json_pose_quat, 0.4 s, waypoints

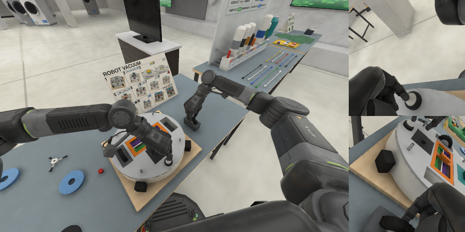R 483 -203 891, 0 0 -100, -50 86 0, 5, tips 15 33 124, 16 60 126, 7 46 63, -10 43 56, -22 42 51. L 279 -7 941, 0 -1 -100, 49 87 -1, 25, tips 15 -19 124, 15 -74 125, 6 -43 74, -10 -41 65, -22 -40 58. Base. Head -11 46. Camera 91 -17 1380, 65 -14 -75, -20 -98 1
{"right": {"position": [0.483, -0.203, 0.891], "rotation": [0.002, -0.260, 0.966, 0.002], "gripper": 0.005, "thumb": [0.015, 0.033, 0.124], "index": [0.016, 0.060, 0.126], "middle": [0.007, 0.046, 0.063], "ring": [-0.010, 0.043, 0.056], "little": [-0.022, 0.042, 0.051]}, "left": {"position": [0.279, -0.007, 0.941], "rotation": [0.002, 0.251, 0.968, -0.006], "gripper": 0.025, "thumb": [0.015, -0.019, 0.124], "index": [0.015, -0.074, 0.125], "middle": [0.006, -0.043, 0.074], "ring": [-0.010, -0.041, 0.065], "little": [-0.022, -0.040, 0.058]}, "base": [0.000, 0.000, 0.000], "head": [-0.201, 0.800]}

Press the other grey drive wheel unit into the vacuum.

{"right": {"gripper": 0.000, "thumb": [0.018, 0.055, 0.116], "index": [0.020, 0.038, 0.116], "middle": [0.007, 0.046, 0.062], "ring": [-0.010, 0.043, 0.055], "little": [-0.021, 0.041, 0.051]}, "left": {"position": [0.280, -0.006, 0.943], "rotation": [0.001, 0.251, 0.968, -0.003], "gripper": 0.026, "thumb": [0.014, -0.019, 0.124], "index": [0.015, -0.075, 0.125], "middle": [0.006, -0.044, 0.074], "ring": [-0.010, -0.040, 0.066], "little": [-0.021, -0.039, 0.060]}}
